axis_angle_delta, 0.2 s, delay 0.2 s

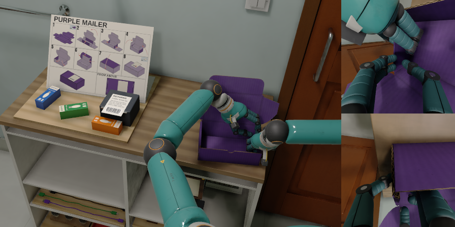R 625 -12 24, 54 2 -84, 4 100 5, 2, tips 0 -15 144, 12 4 145, -12 3 145. L 653 4 79, -4 -71 -70, 6 70 -71, 10, tips 0 17 145, 12 -10 145, -12 -11 145. Base. Camera -350 329 995, 76 -2 -64, 0 -100 4

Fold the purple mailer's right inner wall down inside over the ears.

right position: 0.0 0.0 -0.1; rotation: 0.14 0.91 -0.38 0.1; gripper: 0.0; thumb: 0.0 0.7 -0.2; index: 0.0 -0.7 -0.3; middle: 0.0 -0.9 -0.5
left position: 0.0 -0.4 0.5; rotation: -0.82 -0.57 -0.01 1.5; gripper: 1.1; thumb: 0.0 -0.4 0.0; index: 0.0 0.0 0.1; middle: 0.0 0.1 0.1
base: 0.0 0.0 0.0
